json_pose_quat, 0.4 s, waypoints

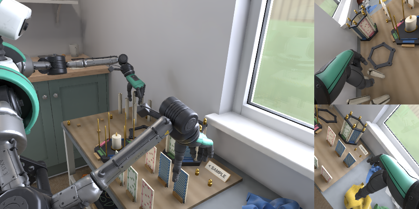R 469 -438 237, 0 2 -100, 89 46 1, 96, tips 15 -12 123, 21 106 124, 4 106 125, -13 107 122, -28 104 102. L 620 233 155, 0 1 -100, -38 93 1, 31, tips 15 -15 125, 15 -78 125, 6 -44 74, -10 -40 66, -22 -39 59. Base. Camera 119 -873 637, 46 80 -38, 87 -48 4
{"right": {"position": [0.469, -0.438, 0.237], "rotation": [0.004, -0.520, -0.854, -0.008], "gripper": 0.096, "thumb": [0.015, -0.012, 0.123], "index": [0.021, 0.106, 0.124], "middle": [0.004, 0.106, 0.125], "ring": [-0.013, 0.107, 0.122], "little": [-0.028, 0.104, 0.102]}, "left": {"position": [0.620, 0.233, 0.155], "rotation": [0.001, 0.191, -0.981, -0.005], "gripper": 0.031, "thumb": [0.015, -0.015, 0.125], "index": [0.015, -0.078, 0.125], "middle": [0.006, -0.044, 0.074], "ring": [-0.010, -0.040, 0.066], "little": [-0.022, -0.039, 0.059]}, "base": [0.000, 0.000, 0.000]}

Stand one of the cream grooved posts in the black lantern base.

{"right": {"position": [0.469, -0.437, 0.237]}, "left": {"position": [0.618, 0.233, 0.135], "rotation": [0.001, 0.188, -0.982, -0.005], "gripper": 0.021, "thumb": [0.015, -0.022, 0.124], "index": [0.015, -0.070, 0.125], "middle": [0.006, -0.044, 0.073], "little": [-0.021, -0.040, 0.059]}}
